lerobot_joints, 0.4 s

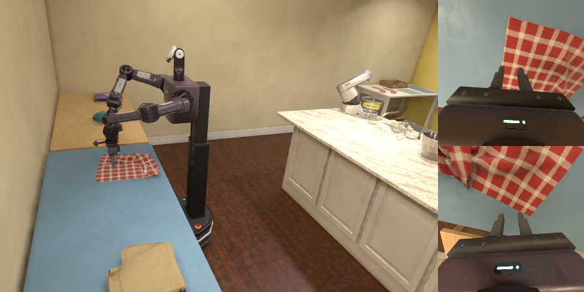R joints 106 22 -127 97 -57 11 52, 479 -111 914, 0 0 -100, 93 37 0, 29. L joints 94 38 -111 89 -71 3 -37, 517 202 913, 0 0 -100, 3 -100 0, 29. Torso joints 780. Base. Camera 615 1943 1846, -38 -82 -42, -92 38 8
{"right_j1.pos": 105.9, "right_j2.pos": 22.2, "right_j3.pos": -127.4, "right_j4.pos": 97.5, "right_j5.pos": -57.3, "right_j6.pos": 10.7, "right_j7.pos": 52.0, "right_grip.pos": 27, "left_j1.pos": 93.8, "left_j2.pos": 37.5, "left_j3.pos": -111.3, "left_j4.pos": 88.7, "left_j5.pos": -71.1, "left_j6.pos": 3.3, "left_j7.pos": -36.8, "left_grip.pos": 26, "t1.pos": 779.8, "forward.pos": 0.0, "left.pos": 0.0, "turn_left.pos": 0.0}

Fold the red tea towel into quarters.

{"right_j1.pos": 102.4, "right_j2.pos": 20.4, "right_j3.pos": -127.0, "right_j4.pos": 88.9, "right_j5.pos": -57.2, "right_j6.pos": 11.9, "right_j7.pos": 42.7, "right_grip.pos": 27, "left_j1.pos": 91.2, "left_j2.pos": 32.0, "left_j3.pos": -111.0, "left_j4.pos": 76.6, "left_j5.pos": -70.0, "left_j6.pos": 5.3, "left_j7.pos": -25.5, "left_grip.pos": 26, "t1.pos": 779.6, "forward.pos": 0.0, "left.pos": 0.0, "turn_left.pos": 0.0}
